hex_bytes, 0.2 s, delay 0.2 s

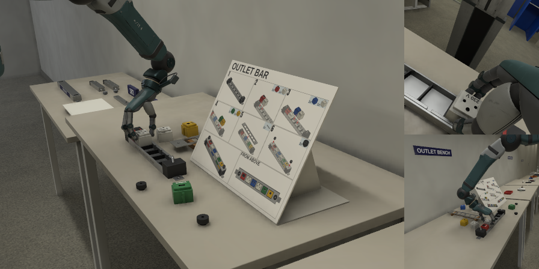R -206 448 1343, 12 96 -24, -89 0 -46, 37, tips 15 21 124, 23 74 125, 7 73 125. Base. Camera 1343, -2 32 95, 100 6 0

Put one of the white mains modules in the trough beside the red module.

81B7F88157EE7FD821C3D7EF80D7FF80380D80C800800800800800800
